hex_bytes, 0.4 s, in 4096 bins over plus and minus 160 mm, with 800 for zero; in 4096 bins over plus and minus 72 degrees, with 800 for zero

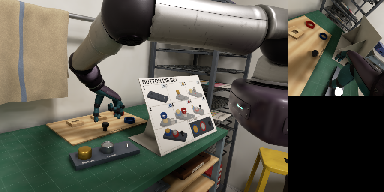R -124 257 724, 0 100 0, 76 0 65, 77, tips 15 1 124, 24 93 125, 6 92 125, -10 40 66, -21 39 60. Base. Camera 369, 2 22 97, 100 -7 0

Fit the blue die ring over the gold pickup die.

A90BF28048037F27E7335800800800800800800800800800800800800800800800800800800
